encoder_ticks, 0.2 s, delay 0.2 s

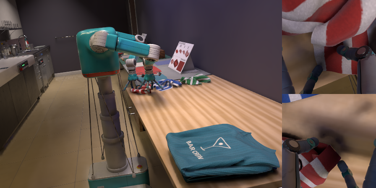R joints 73 10 -93 88 -109 71 34, 330 32 832, -1 1 -100, -47 -88 0, 50, tips 0 -32 123, 96 0 109, 0 31 123, -93 0 111. L joints 67 44 -112 132 -138 64 47, 217 176 813, 1 -5 -100, 36 -93 5, 39, tips 0 27 123, 97 0 107, 0 -25 122, -95 0 110. Torso joints 521. Base. Camera 134 -1802 1357, 6 96 -29, 99 -10 -11
2879,2167,995,3053,813,2860,2435,50,0,-32,123,96,0,109,0,31,123,-93,0,111,2806,2546,769,3551,481,2775,2582,39,0,27,123,97,0,107,0,-25,122,-95,0,110,521,0,0,2048

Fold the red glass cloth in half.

2879,2167,996,3053,814,2860,2434,50,0,-32,123,96,0,109,0,31,123,-95,0,108,2802,2543,770,3546,477,2772,2583,42,0,27,124,96,0,109,0,-29,125,-96,0,108,520,0,0,2048
